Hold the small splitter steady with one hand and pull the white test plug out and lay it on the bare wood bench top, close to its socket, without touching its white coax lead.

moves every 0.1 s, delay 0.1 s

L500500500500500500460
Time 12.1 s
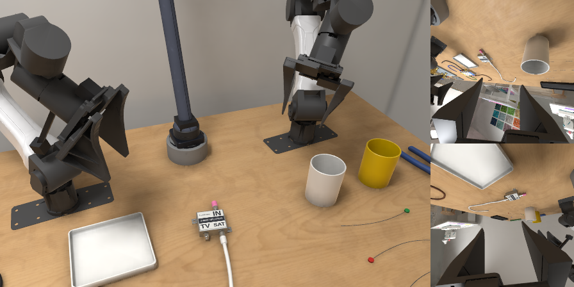C536 R460594362576563481513514598075 L543595397466577446592514463075

R503500500 L497500496502500501460
R509500500501498501500 L491500490505500503460
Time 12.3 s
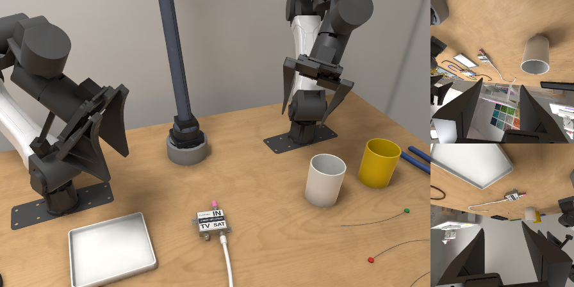C536 R460594362576563481513514598075 L543595397466577446592514463064

R519502500502496503500 L482500479510499506476
R528503500503495504500 L472501466515499508500
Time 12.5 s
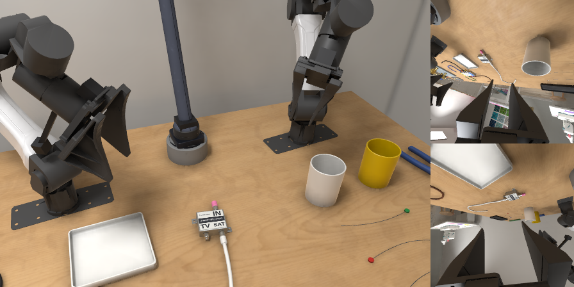C536 R462595363575563483512513598075 L542596396465579449591517464033

R538506499503494505500 L462506454520498511500
R545510499503493505500 L453512445525498513500
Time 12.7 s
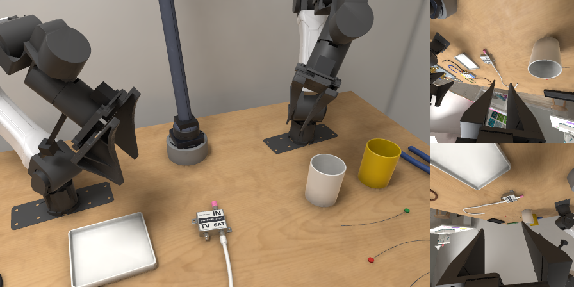C536 R466596363573567487507511599075 L537596390461581457591525467028

R547518499503492506500 L449522442529497513500
R545525499504491506500 L448529441532496512500
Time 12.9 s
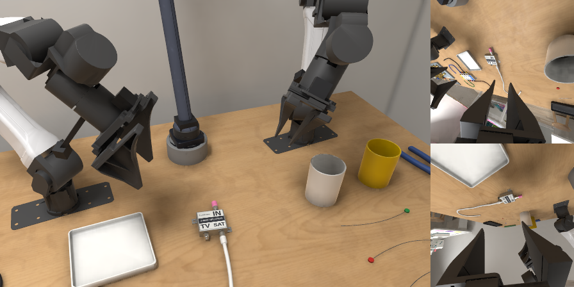C536 R474599363571570492502509600075 L529598381456584469589537473028

R539532498504491506500 L451538446533495510500
R533540499504490507500 L453548450533494508500
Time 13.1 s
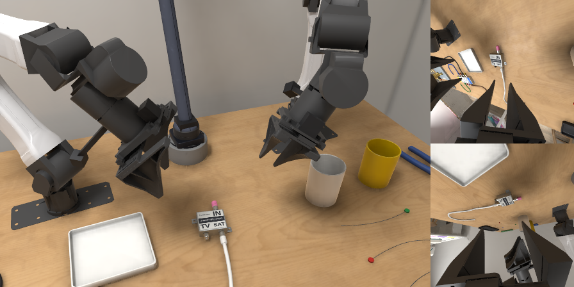C536 R481603363569573497497507600075 L521603371450585483587547483028

R524542500504491507500 L461554463532494506500
R515542502504492507500 L471553475529495504500
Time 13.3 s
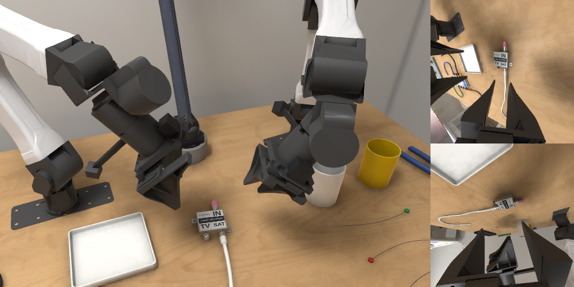C536 R485608362567574501493505600075 L515608364448585493585552492028

R508535502503493506500 L482543487522496502500
R505526502502494504500 L489530493516497501500
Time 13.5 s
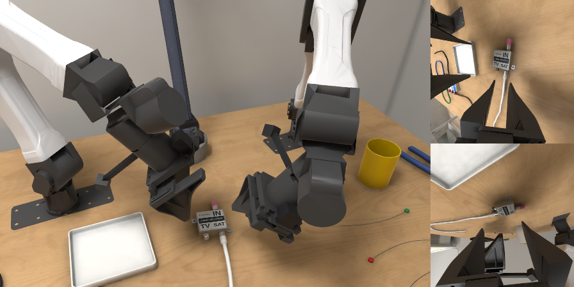C536 R489616362563577506488502599075 L509619358445583509584555506028

R503517502 L494518497509498501500
hold
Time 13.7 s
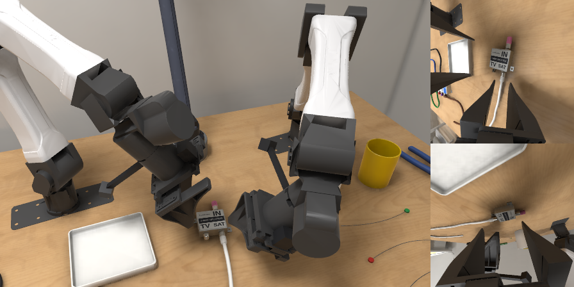C536 R490619362561578509484501599075 L508624357445582515583554512028

hold
hold
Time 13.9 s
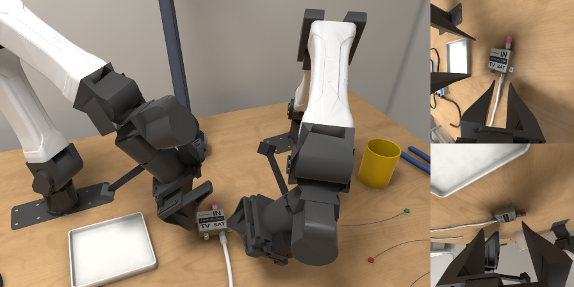C536 R490620362561579509484501599075 L508625357445582516583554513028

R504507503 L495507499502500500500
R508512504500499500500 L493514500502500499500
R512518505499498499500 L490519501
